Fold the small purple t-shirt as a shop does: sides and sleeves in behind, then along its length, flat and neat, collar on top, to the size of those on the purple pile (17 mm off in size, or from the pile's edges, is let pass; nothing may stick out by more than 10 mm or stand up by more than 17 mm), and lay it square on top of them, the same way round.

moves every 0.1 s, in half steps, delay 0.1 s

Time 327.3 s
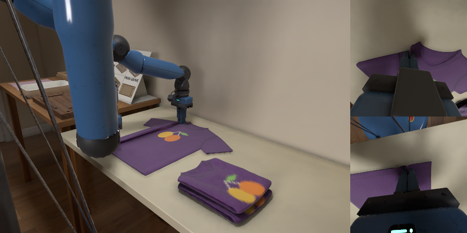C520 R442607462500600501429499570006e457560384 L510607529501600500571499430005e447519489

hold
L500502500500500500504
R501496498 L500496500
R501490498 L500490500500500500504
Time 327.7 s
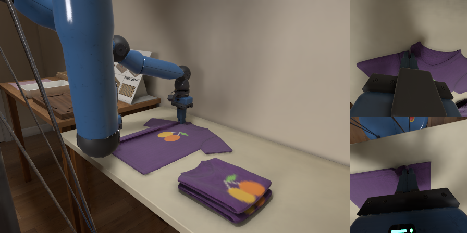C520 R442607462500600501429500570004e457560384 L510607529501600500571499430004e447519489

R500484500 L499484502
R500480500500500500504 L500480500
R498478499 L500478500
R498480499 L498478499
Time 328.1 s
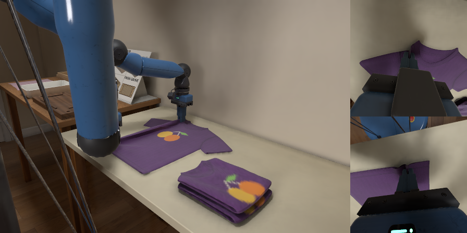C520 R442604462500600500429500570004e457560385 L510604529501600500571499430004e444523488

R500482500 L498482499
R501486498 L502486501
R500492500 L502492501
hold
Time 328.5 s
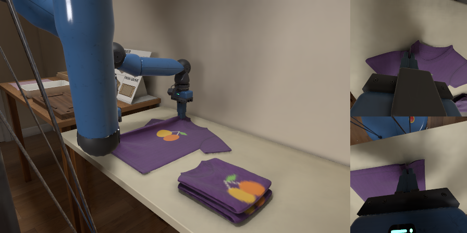C520 R442600462500600500429500570004e457560385 L510600529501600500571499430004e443525487

hold
hold
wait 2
R498494499 L500494500
R498484499e501484498 L500484500e500484500
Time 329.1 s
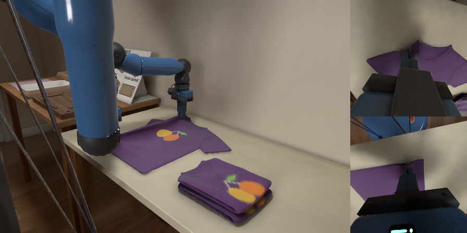C520 R442600462500600500429500570004e457560386 L510599529501600500571499430004e443524487

R500474500e501470498 L498474499e502466501
R500464500e501460498 L500462500e502458501
R499454497e500460500 L498454499e500460500
R498444499e499458502 L500444500e498462499
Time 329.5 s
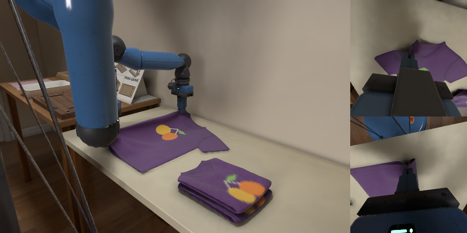C520 R442592462500600500429500570004e457555386 L510592529501600500571499430004e443519487

R500452500e499458502 L498450499e498462499
R500458500e500458500 L498456499e500458500
R500458500e500458500 L500460500e502456501
R500458500e500460500 L500458500e502456501
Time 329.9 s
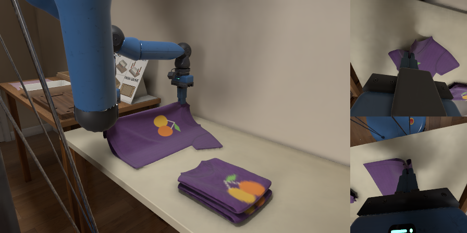C520 R442582462500600500429500570004e456545386 L510581529501600500571499430004e443510487

R500460500e500460500 L500458500e500458500
R500460500e501460498 L500460500e500458500
R498460499e501460498 L500460500e502458501
R498458499e500460500 L500458500e500460500
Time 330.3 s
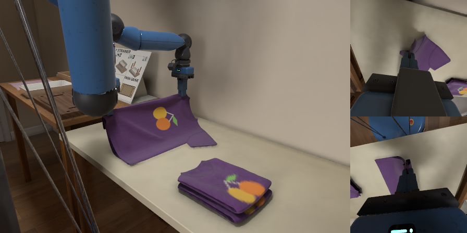C520 R442572462500600500429500570004e456536386 L510572529501600500571499430004e443500487

R500460500e501460498 L500460500e500460500
R500460500e500460500 L498460499e500460500
R501458498e501460498 L500458500e500458500
R500460500e501460498 L500460500e502458501
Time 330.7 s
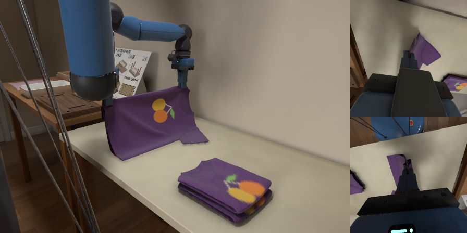C520 R442563462500600500429500570004e456527386 L510563529501600500571499430004e443491487

R500468500e501460498 L501468498e502456501
R498478499e501468496 L500478500e504462501
L500490500e502482501
hold
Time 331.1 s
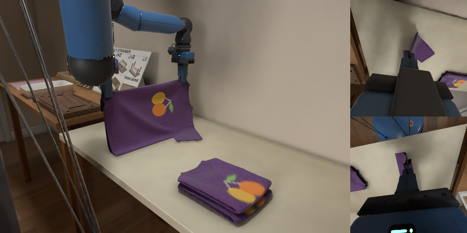C520 R442557462500600500429500570004e457518386 L510557529500600500571499430004e443482487

L500498500
hold
hold
hold
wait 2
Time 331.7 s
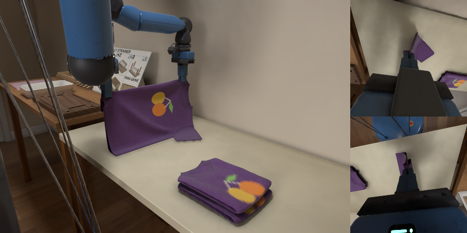C520 R442557462500600500429500570004e457518385 L510557529501600500571499430004e443482487

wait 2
R506498494500498500500 L499500502500498500500
R513500488500494500500 L496500505500494500500
R519500483500490500500 L494498506500490500500
R521500482500490500500 L493498508500488500500
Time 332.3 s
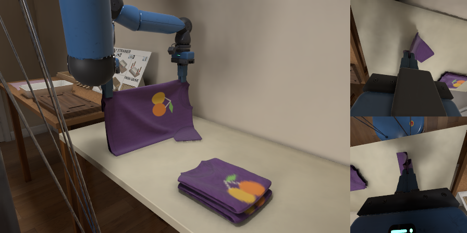C520 R443557461500600500427500569004e457518384 L509557529500600500572499431004e443482487

R523500483500488500500 L492500510500488500500
R526500481500486500500 L492500512500486500500
R531498479498484499500 L489500513498484499500
R538498477497480497500 L484498516499480497500
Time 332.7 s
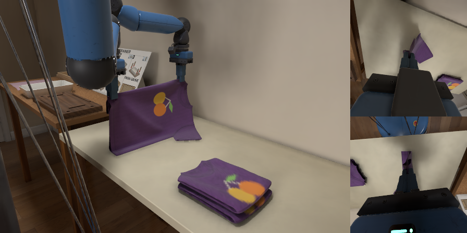C520 R449557457500600501421499562004e458518379 L508557532500600500579499439004e442482488

R547498476496476494500 L479496518498476493500
R554498474495474490500 L476496519494474492500
R558498474494472487500 L474496519493472489500
R561496477494470487500 L473496518496470488500
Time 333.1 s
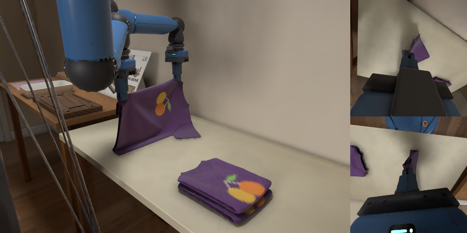C520 R457557452503600498413503549004e459519375 L504557535504600498587495451004e437487490

R565494483495468485500 L471496515496470488500
R567494485495470485500 L471494515495470485500
R563494488497472484500 L469494515496470486500
R560492493499472485500 L471494511496472486500
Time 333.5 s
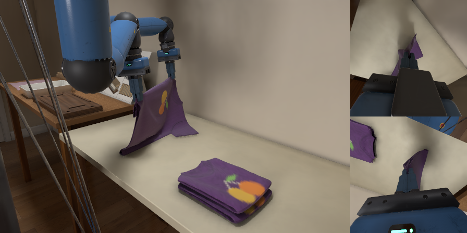C520 R471556448513599496405514527004e459519373 L498556539514599496595485472004e428495489

R556488498497474484500 L471488509496474486500
R555484500498474482500 L473484510499476485500
R556476505500474483500 L474476508499476485500
R555468506502476484500 L472470507500474483500
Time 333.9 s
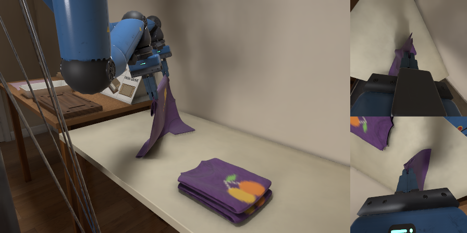C520 R486554447527596499404527504004e459519371 L491553542528596499596472496004e419502485

R554462508502478482500 L475464504502476482500
R554458510503476480500 L475458504502476482500
R552454514503476480500 L476454502502476484500
R552454516502478482500 L477454500503478484500
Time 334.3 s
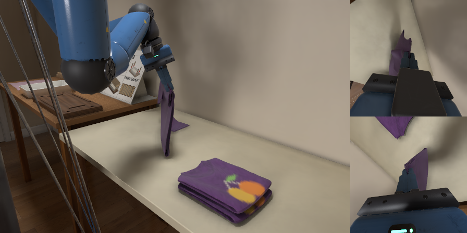C520 R497547448537593505408537489004e459519371 L486547543539592505591461511004e410508480

R551454518504478482500 L480456502503478484500
R550456520505478485500 L482458502503478484500
R550460522505480487500 L485460501505480487500
R548464525504482489500 L487464502503480491500
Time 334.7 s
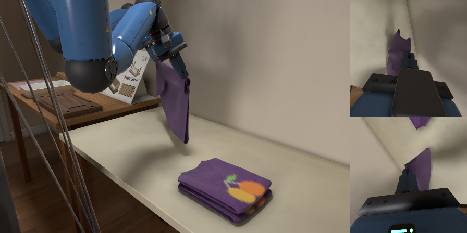C520 R510536453548586517418551473004e459519374 L480535543549586516581448527004e404512475

R548468527503482491500 L490470503503480492500
R547474529503480492500 L492474504504482495500
R548476532502482494500 L496476505503482497500
R551476535503482497500 L499478508501482496500
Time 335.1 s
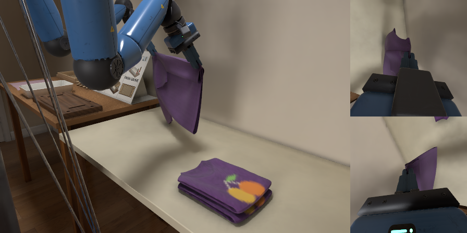C520 R521529459551582526427557463004e462518379 L478528544551582526573443537004e401513472

R553476537503482497500 L503478510502482494500
R552478539502484494500 L505478510503482497500
R551480541501484496500 L507480511503484499500
R549482541503486499500 L511482512501486498500
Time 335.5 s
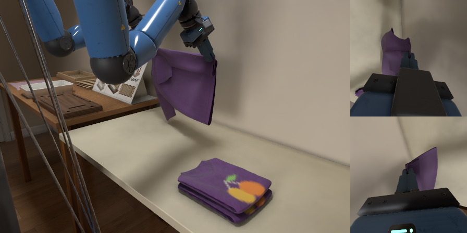C520 R533524467549580534434560454004e468517388 L478523546549580534566440546004e402513472

R546486539503488499500 L514488515501488498500
R542490538501488498500 L515492518503490499500
R537494534501492498500 L517494519501492498500
R533498533501494498500 L519498519500492500500
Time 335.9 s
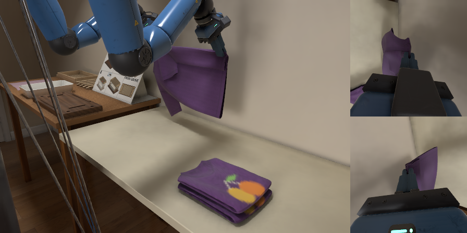C520 R542521475546580539439561449004e476514397 L481521548547579539561439551004e406512474

R533500533501494498500 L519498519500494500500
R533498533502494501500 L519500519500494500500
R532500530500496500500 L520500522
R532502530500496500500 L522502521500496500500
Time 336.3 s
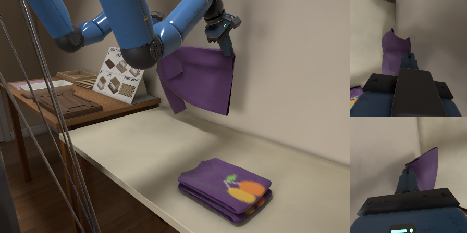C520 R551521484544579542442561446004e482511403 L485520554545579542558439554004e409509477

R530502530500496500500 L522502522500496500500
R530502530 L522502522500496500500
R529504527500498500500 L524504523
R526504524 L522504522
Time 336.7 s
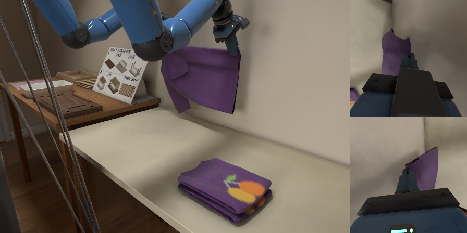C520 R557521490543579543443561444004e487507408 L490521558544579542556439556004e414506481

R514502515 L512502513
hold
L498498499
R499498497
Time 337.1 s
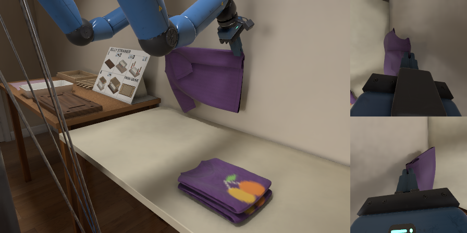C520 R561522495543580543444561444004e490504411 L494522562543579543556439556004e416504483

hold
hold
hold
hold
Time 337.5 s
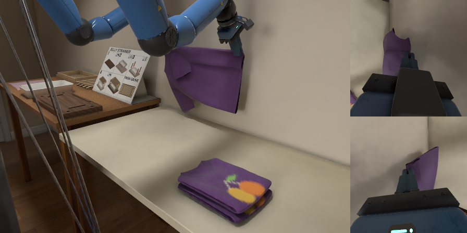C520 R561522495543579543444561444004e490504411 L494522562543579543556439556004e416504483

hold
hold
hold
hold
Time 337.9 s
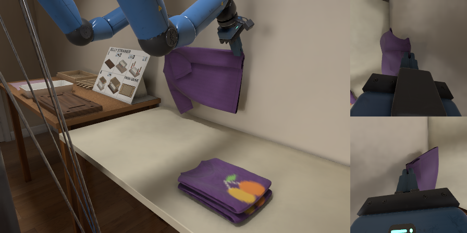C520 R561522495543579543444561444004e490504411 L494522562543579543556439556004e416504483

L500500500
hold
hold
hold
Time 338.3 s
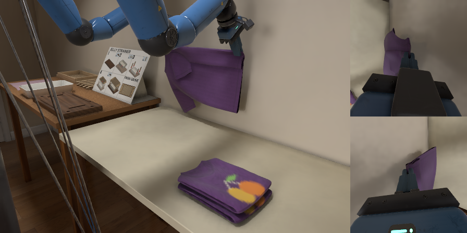C520 R561522495543579543444561444004e490504411 L494522562543579543556439556004e416504483

hold
hold
hold
hold
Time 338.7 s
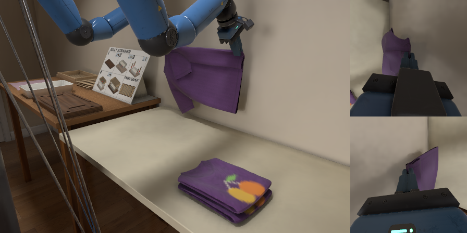C520 R561522495543579543444561444004e490504411 L494522562543579543556439556004e416504483

hold
hold
hold
hold
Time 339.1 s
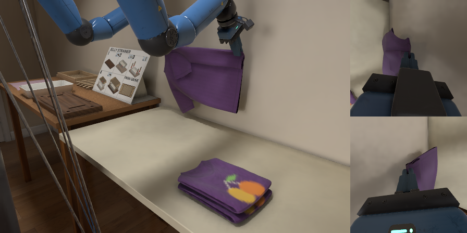C520 R561522495543579543444561444004e490504411 L494522562543579543556439556004e416504483

hold
hold
R486512487497500501500 L486512487497498501500
R473526474497500503500 L473526474497498503500
R469528468497500503500 L469530468497500503500
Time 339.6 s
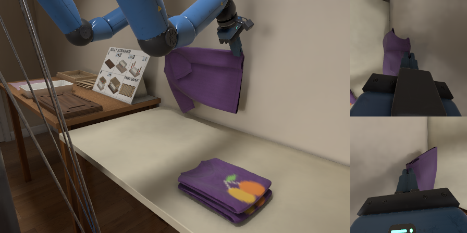C520 R560524494542580543443560443004e489505410 L493523561543580542556440557004e415505482

R469528468497500503500 L471526469497500503500
R472528471497500503500 L471528473496500505500
R475530474497500503500 L474530476496500505500
R476530477494500504500 L476530477497500503500
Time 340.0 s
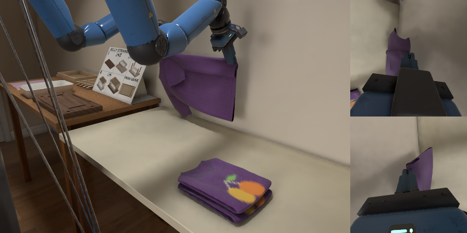C520 R553530487540582541442557442004e484510404 L486530554540582540558443558004e410509477

R478530478 L476530477497500503500
R478528478497500503500 L476528477497500503500
R476528477496500505500 L476528477496500505500
R476528477496500505500 L476528477494500504500
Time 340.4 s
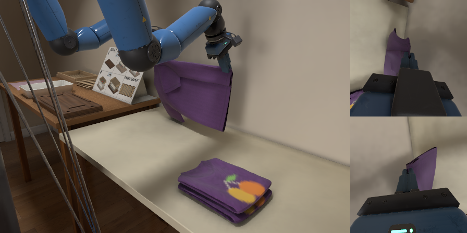C520 R549537482538584538440554441004e480512399 L481537549538584538559446560004e405512472

R478528478497500503500 L478528478495500502500
R478528478497498503500 L478530478497500503500
R478528479497498503500 L479528480497500503500
R479528480497500503500 L479528480496500505500
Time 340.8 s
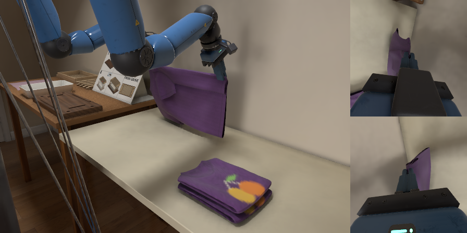C520 R543543477535586536439551439004e476514394 L476543544536586535561449561004e401514468

R479528480494500504500 L479528480496500505500
R479528480 L480528478497500503500
R481528481497500503500 L481528481497500503500
R481528481497500503500 L481528481497500503500
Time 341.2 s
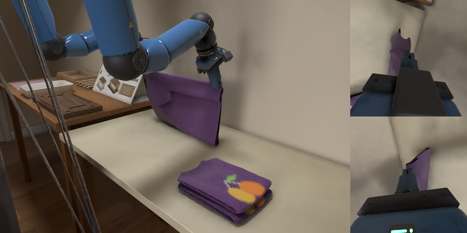C520 R539550472533588534438547437004e472516390 L471550539534588533562453563004e397516464

R483528483496500505500 L483528483497500503500
R483528483496500505500 L483528483497500503500
R484528484497500503500 L484528484496500505500
R484528484497500503500 L484528484496500505500
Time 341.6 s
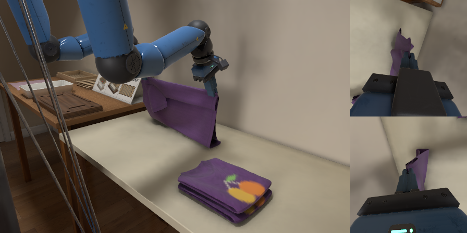C520 R535556468530590531436543436004e470517387 L468556535532590531563456564004e394517461

R484528484497500503500 L484528484497498503500
R486528487497500503500 L486526487497498503500
R489526488495500502500 L487524489497500503500
R494514492 L492516493
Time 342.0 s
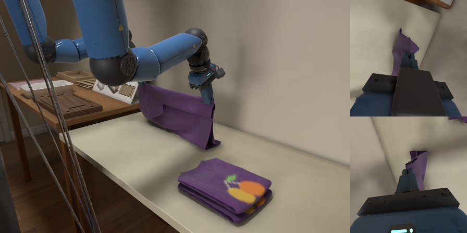C520 R532563465528591529435540435004e468518384 L464563532528592529564460565004e392517458

R497504497499500502500
hold
hold
hold
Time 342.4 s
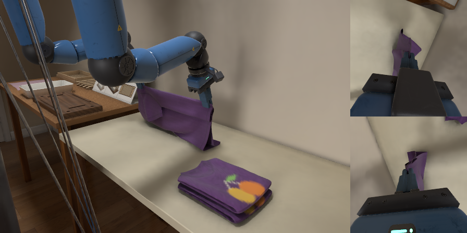C520 R531565464527592528435539435004e467518384 L463565531528592528565461565004e391518458

hold
hold
hold
hold
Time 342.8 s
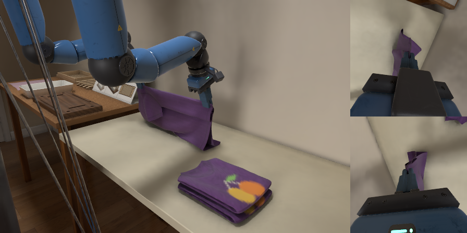C520 R531565464527592528435539435004e467518384 L463565531528592528565461565004e391518458

hold
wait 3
R494512494 L494512494497500501500
R488524487497500501500 L486524487
R483524483 L483524483499500502500
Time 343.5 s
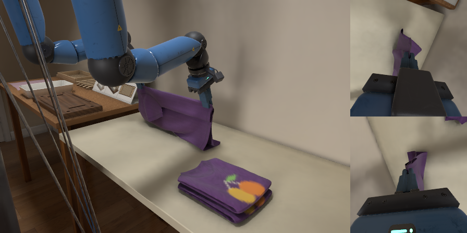C520 R530566464527592528435539435004e467518383 L463566531528592527565461566004e391518458

R481518481497500501500 L483518481499500504500
R479514480497500503500 L481514481497500503500
R479510480 L479512480
R480510478499500504500 L478510478497500501500
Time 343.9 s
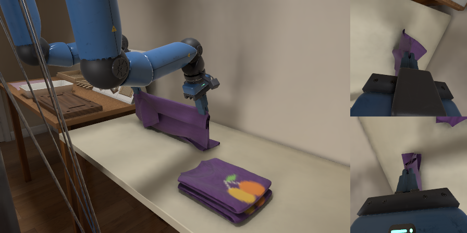C520 R526571460526593526434536434004e464518380 L459570527526593526566464566004e388518454

R480510478 L478508478497500503500
R478510478497500501500 L478510479
R478512479 L478514479
R478518479 L478518478
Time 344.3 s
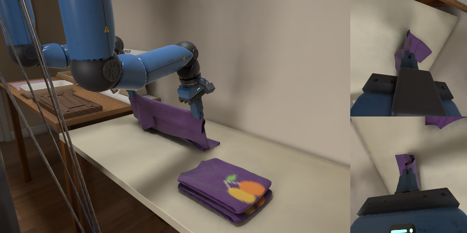C520 R522573455524594525434534433004e461519375 L454573522525594524566466567004e384519450

R478522478 L478520478
R476526477 L476524477
R478524479 L478526478
R486516485 L488516487
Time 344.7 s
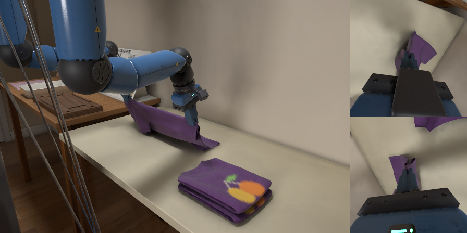C520 R517578450524594524434534433004e457519370 L449577517525594524566466567004e379519445

L495504496
L500500500
hold
hold
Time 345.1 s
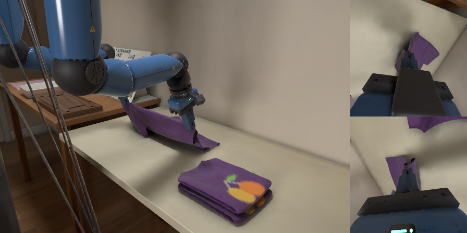C520 R515580448524594524434534433004e456518368 L447580515525594524566466567004e378518444

hold
hold
hold
hold
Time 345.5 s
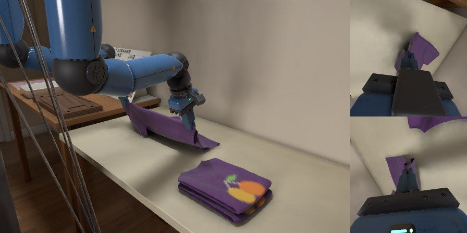C520 R515580448524594524434534433004e456518368 L448580515525594524566466567004e378518444

hold
hold
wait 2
R493516495 L494516494
R489530490503500499500 L489530490503500499500
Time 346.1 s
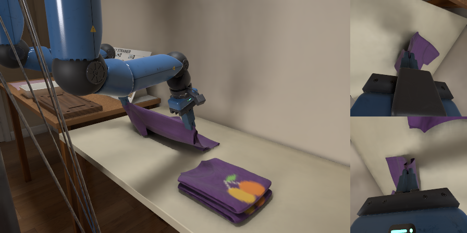C520 R515580448524594525434534433004e456518368 L448580515525594524566465567004e378518444

R488532487503500497500 L488534487503500497500
R488530487503500497500 L486532487503500497500
R486528487503500497500 L484528486503500497500
R484526484503500497500 L484526484503500497500
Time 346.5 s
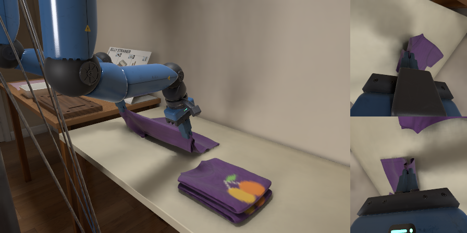C520 R512588446526593526434537434004e454518365 L445588512526593526566463566004e375518441

R484524484503500497500 L484522484503500497500
R483522483504500495500 L484520484504500495500
R481518481504500495500 L481518481504500495500
R480516478506500496500 L479516480506500496500
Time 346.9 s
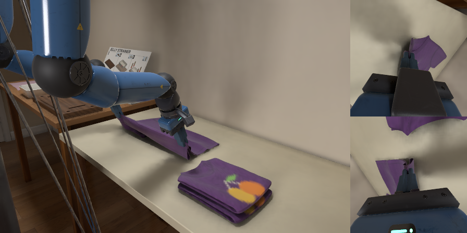C520 R508593442529591529436541435004e451517360 L441593509529591528564459565004e371517437

R481514481506500494500 L479514480506500494500
R481514481507500492500 L481514481507500492500
R481516481507500492500 L481516481507500492500
R483518483509500493500 L481518483509500493500
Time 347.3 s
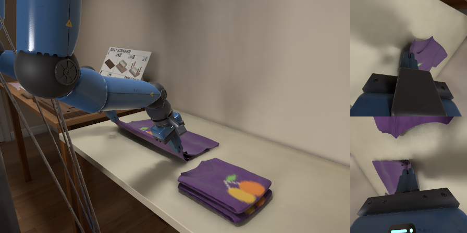C520 R505596438532589533437546437004e448516354 L437596505533589532563454563004e366516431

R483518483509500493500 L484520484510498491500
R483520483510500491500 L484520484510498491500
R486520487510500489500 L484520484510500491500
R486520485510500491500 L486518487510500491500
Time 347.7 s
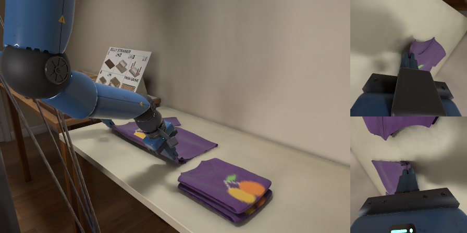C520 R500601434539583540441555441004e447514348 L433601501539583539558444559004e362514427

R488516485507500492500 L488516487507500492500
R489514488507500492500 L488514487507500492500
R491512490506500494500 L491512490506500494500
R492510493506500496500 L490510492506500496500
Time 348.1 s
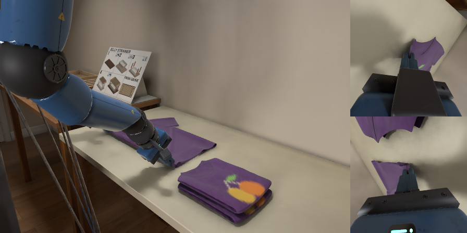C520 R498604431543579544444562444004e447513344 L431604498544578544555438556004e360513424

R495506496503500497500 L493506495
hold
hold
hold
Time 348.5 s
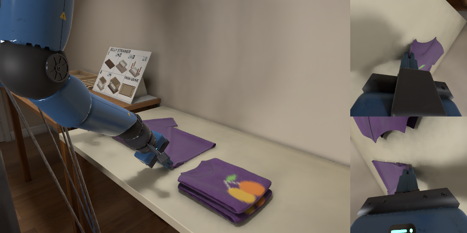C520 R497605430545576546446565446004e448513343 L429605497546576546554436554004e359512423

hold
R500498500500500500515 L500498500500500500515
R500496500500500500514 L500496500500500500514
R500496500 L500494500
R500494500
R499498497 L500498500
